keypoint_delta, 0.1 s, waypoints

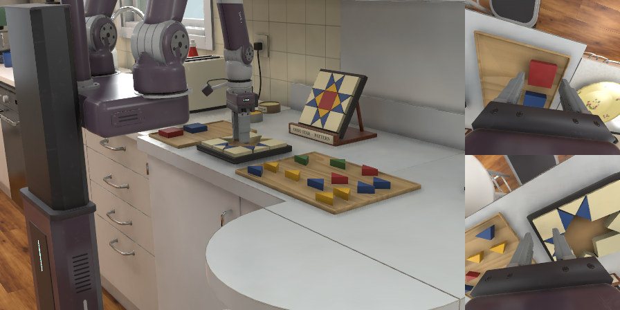R 8 427 1695, -1 100 0, -32 0 95, 40. L -216 441 2003, 1 100 0, -60 1 80, 70. Base. Camera 499, -1 27 96, 100 4 0

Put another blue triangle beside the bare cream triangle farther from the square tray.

R554497423477500495524501502 L500500500501500501500500500 B501500500
